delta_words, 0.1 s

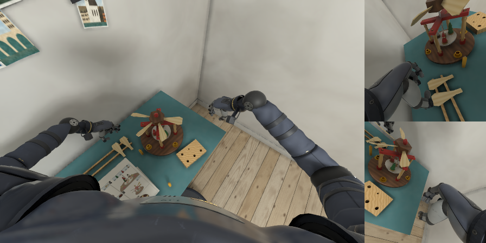R 172 556 380, 3 100 5, -71 -1 70, 30, tips 15 25 124, 24 69 125, 7 70 126, -9 40 65, -21 39 60. L -394 703 340, 10 98 -15, -61 -6 -79, 25, tips 16 -19 107, 16 -75 108, 6 -43 74, -10 -40 66, -21 -39 60. Base. Camera 818, 0 85 53, 100 0 0

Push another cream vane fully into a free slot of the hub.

R right 0 close 1t500500500m500500500l500500500 L left 3 down 44 near 22 tipaway 2 cw 2 tipright 1t500500500i500500500m500500500r500500500l500500500 B500500500
